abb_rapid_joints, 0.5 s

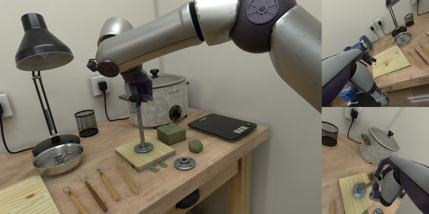R joints -34 48 68 -55 75 95, 629 -61 1029, 0 0 -100, 70 -71 0, 0, tips 17 33 113, 25 68 114, 6 32 84, -11 28 74. L joints -24 -17 119 -48 63 57, 352 324 1143, 0 0 -100, -93 -37 0, 106, tips 17 12 136, 28 -115 137, 6 -116 138, -18 -116 134. Camera 58 182 1229, 83 -47 -30, -51 -85 -10
T_ROB_R: MoveAbsJ [-33.7,48.5,67.7,-55.3,75.5,94.8], vmax, fine, tool0;
T_ROB_R: g_MoveTo 0.3;
T_ROB_R: Set_thumb [17.1,33.3,112.6];
T_ROB_R: Set_index [24.7,68.3,114.2];
T_ROB_R: Set_middle [5.5,32.0,84.0];
T_ROB_R: Set_ring [-10.9,27.8,74.4];
T_ROB_L: MoveAbsJ [-24.1,-16.9,119.5,-48.4,63.1,57.1], vmax, fine, tool0;
T_ROB_L: g_MoveTo 105.6;
T_ROB_L: Set_thumb [16.6,12.1,135.8];
T_ROB_L: Set_index [28.4,-114.9,137.3];
T_ROB_L: Set_middle [5.5,-115.6,137.8];
T_ROB_L: Set_ring [-17.6,-116.0,133.8];

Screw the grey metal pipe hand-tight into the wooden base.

T_ROB_R: MoveAbsJ [-27.1,36.5,82.4,-43.9,40.2,42.8], vmax, fine, tool0;
T_ROB_R: g_MoveTo 3.3;
T_ROB_R: Set_thumb [17.1,32.8,112.6];
T_ROB_R: Set_index [24.4,70.1,114.2];
T_ROB_R: Set_middle [5.5,36.0,98.6];
T_ROB_R: Set_ring [-10.9,30.3,87.0];
T_ROB_L: MoveAbsJ [-24.1,-16.9,119.5,-48.5,63.2,57.1], vmax, fine, tool0;
